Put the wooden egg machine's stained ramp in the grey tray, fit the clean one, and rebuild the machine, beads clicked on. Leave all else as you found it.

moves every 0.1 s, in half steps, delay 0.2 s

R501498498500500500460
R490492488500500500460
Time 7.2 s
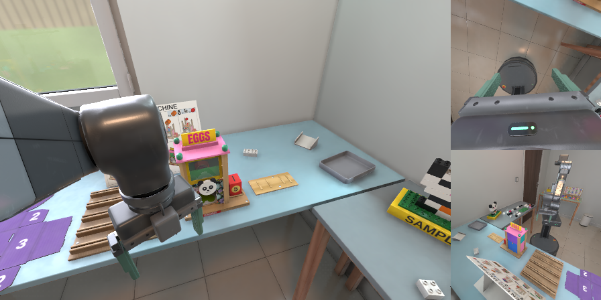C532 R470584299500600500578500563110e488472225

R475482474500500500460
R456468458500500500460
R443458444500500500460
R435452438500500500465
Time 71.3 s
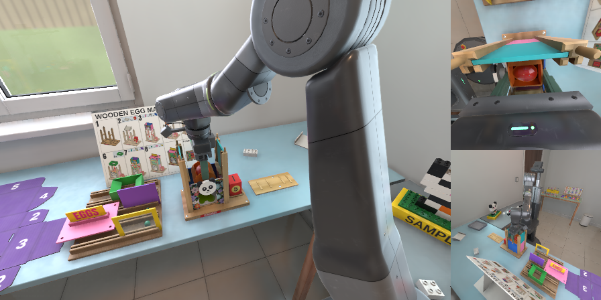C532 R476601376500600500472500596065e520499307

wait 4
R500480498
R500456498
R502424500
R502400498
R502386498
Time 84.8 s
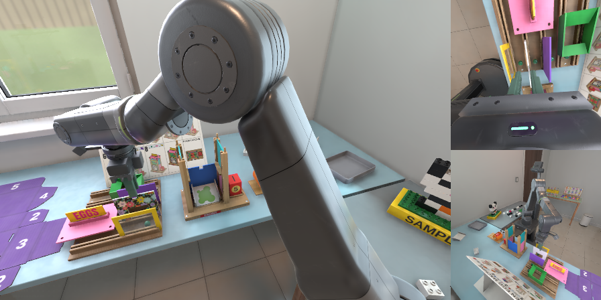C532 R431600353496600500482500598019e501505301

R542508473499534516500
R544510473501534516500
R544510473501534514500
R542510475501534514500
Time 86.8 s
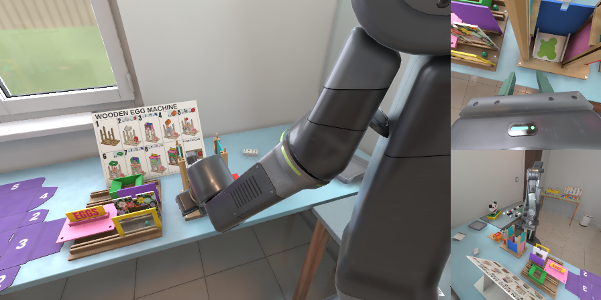C532 R475613353474582551589500546044e531492289

R532508533511526507500
R524508526510520505500
R515510519506514502500
R502516522
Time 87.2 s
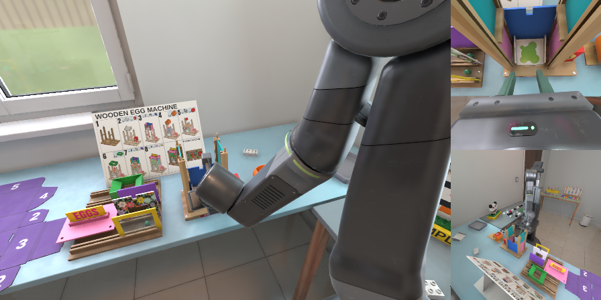C532 R480616358480577560595500531044e530493295

R493524534
R491532543
R488536545
R489532537
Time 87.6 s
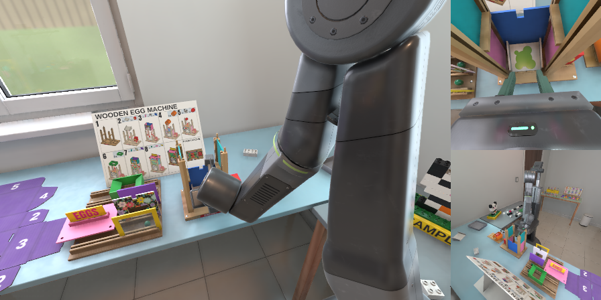C532 R479622367482577562596500528044e525496304

R494524526500500500517
R497514512
R500504504
hold
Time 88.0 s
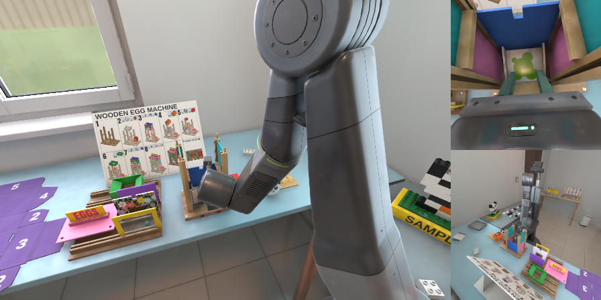C532 R478626372482577562596500528058e521500312

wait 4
R500500500
hold
hold
R500488496
R503478488
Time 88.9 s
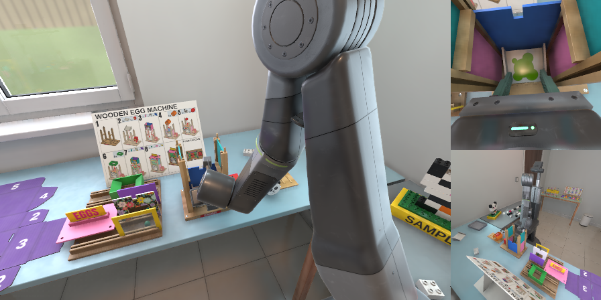C532 R478626372482577562596500528058e521500312

R511478465
R517484441
R522486425
R524488422
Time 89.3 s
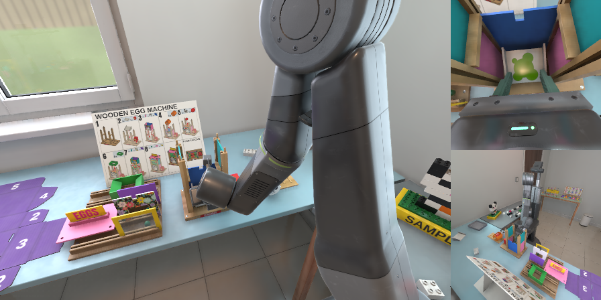C532 R479623367482577561596500528058e524497305

R521490433
R518492451500502500500
R520490476500504500500
R529484494500506500500
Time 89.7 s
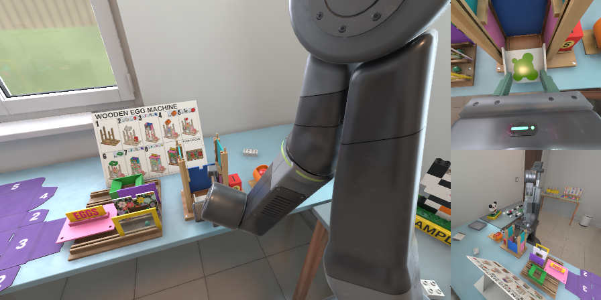C532 R483621351482577562596500528058e528494296

R556476506500512500500
R583472513500518500500
R599468518500520500500
R604466524500522500500
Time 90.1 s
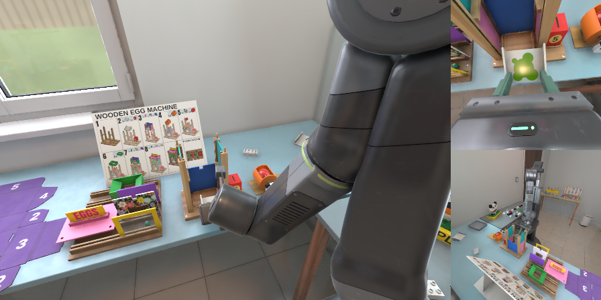C532 R493617350486577563598500521058e537491290

R604466532500524500500
R599468540502524498500
R597478548502524498500
R598486554500524500500
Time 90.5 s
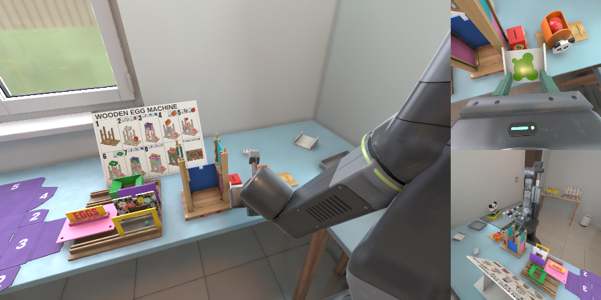C532 R515610356496577564600501505058e549489280

R598492556500524500500
R598496556500524498500
R598500556500524498500
R598504556502524498500
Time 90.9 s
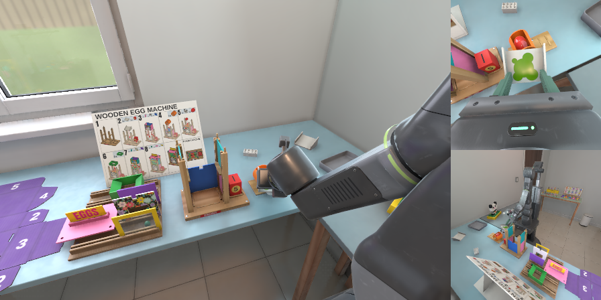C532 R535607367507577564599501488058e551489282

R600508556502524498500
R598510554500524500500
R596510554500524500500
R596512554500524500500
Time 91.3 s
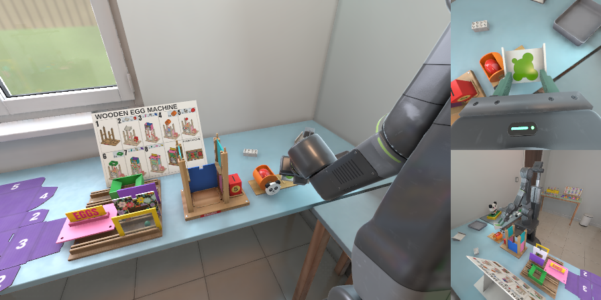C532 R556608379519576562596500471058e553490292

R596514554500522498500
R596514552500522498500
R594512552500524500500
R594512552500524500500
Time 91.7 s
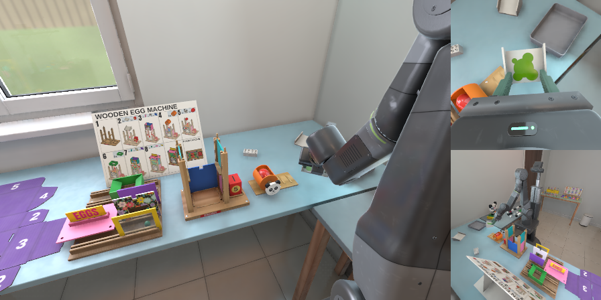C532 R580612392530577557589500454058e559493306

R594514552502524498500
R594512552502522498500
R588512549500522498500
R579510542500520498500
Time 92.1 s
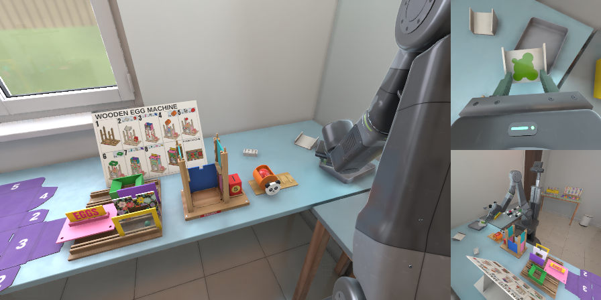C532 R598615402538577552580500440058e565499319

R558510533500514500500
R536510521500510500500
R517504509
R504500502
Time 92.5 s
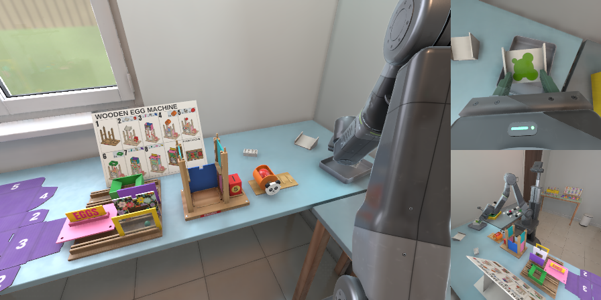C532 R613617410544577547572500431058e569504327

hold
hold
hold
hold
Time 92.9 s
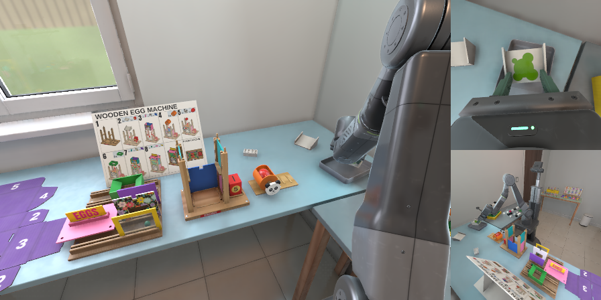C532 R615618411545577546571500430058e569504328

R496496498
hold
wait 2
R498516500
R500534500
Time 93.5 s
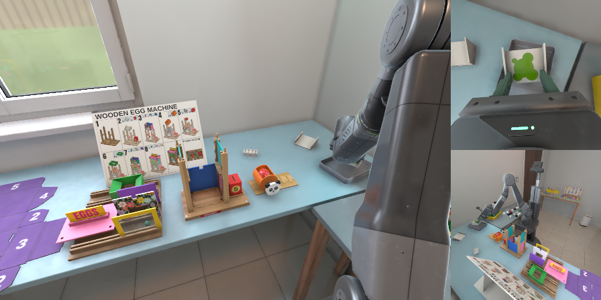C532 R614618411545577546571500430058e569504328

R500542502
R500538502
R500530500
R498520498
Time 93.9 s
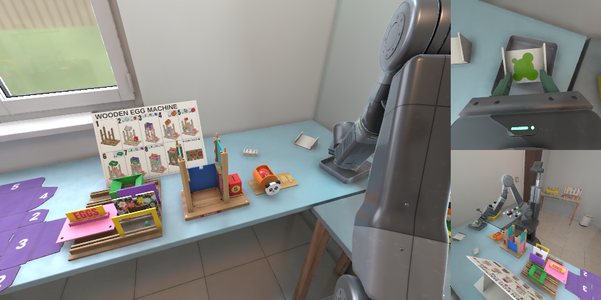C532 R614625412545577546571500430058e573508333

R498510498
hold
hold
R498498498500500500490
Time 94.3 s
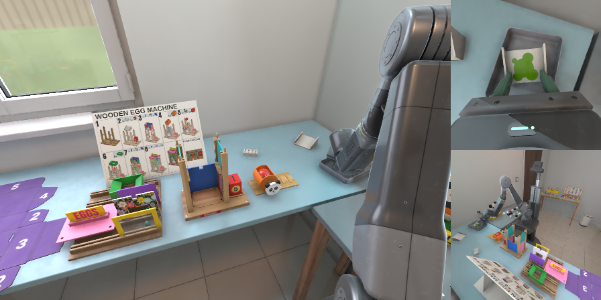C532 R614629412545577546571500430058e575510335

R498498498500500500490
R498498498500500500490
hold
R498498498502500500496
hold
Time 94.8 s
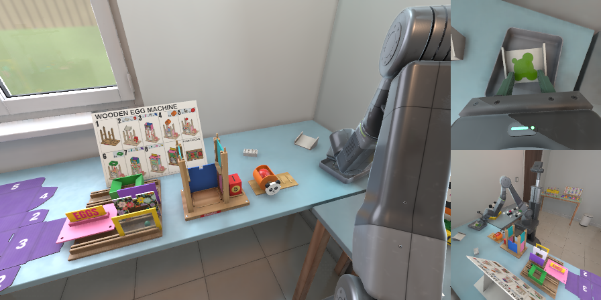C532 R614629412545577546571500430048e575510335

hold
hold
R500498498
hold
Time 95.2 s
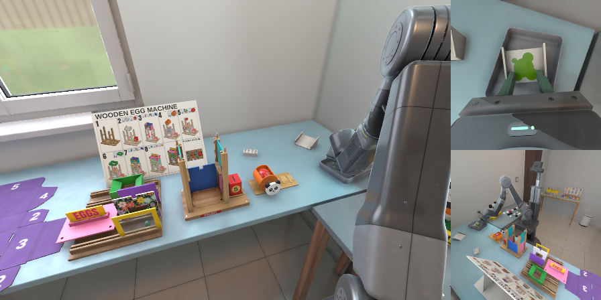C532 R614629412545577546571501430044e575510335

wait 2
R498474498
R498446500
R498422502500500498500
R493418508
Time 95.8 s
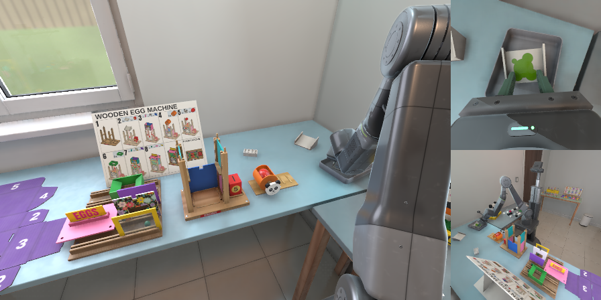C532 R615626412545577546571501430044e572507332

R480438526
R466470549498502500500
R454498571
R449512584500502500500
